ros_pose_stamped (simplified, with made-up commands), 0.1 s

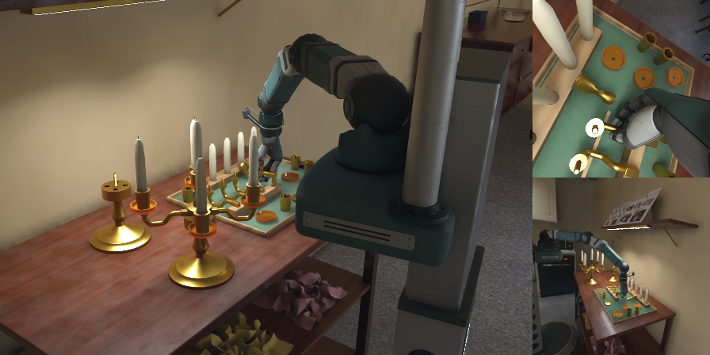R 515 -459 813, 30 52 -80, -40 -69 -60, 4, tips 15 37 124, 24 57 126, 5 56 125. Base. Camera -178 981 1503, 38 -83 -40, -90 -43 2
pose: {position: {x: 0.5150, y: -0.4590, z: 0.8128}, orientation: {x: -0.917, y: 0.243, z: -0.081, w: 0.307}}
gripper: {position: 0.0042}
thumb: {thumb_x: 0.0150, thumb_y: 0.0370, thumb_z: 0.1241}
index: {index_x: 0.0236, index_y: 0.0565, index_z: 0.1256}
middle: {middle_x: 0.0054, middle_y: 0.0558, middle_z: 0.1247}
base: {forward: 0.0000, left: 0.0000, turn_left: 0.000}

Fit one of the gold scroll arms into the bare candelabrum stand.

pose: {position: {x: 0.5202, y: -0.4409, z: 0.8377}, orientation: {x: -0.926, y: 0.205, z: -0.069, w: 0.310}}
gripper: {position: 0.0000}
thumb: {thumb_x: 0.0172, thumb_y: 0.0573, thumb_z: 0.1159}
index: {index_x: 0.0220, index_y: 0.0461, index_z: 0.1216}
middle: {middle_x: 0.0052, middle_y: 0.0472, middle_z: 0.1202}
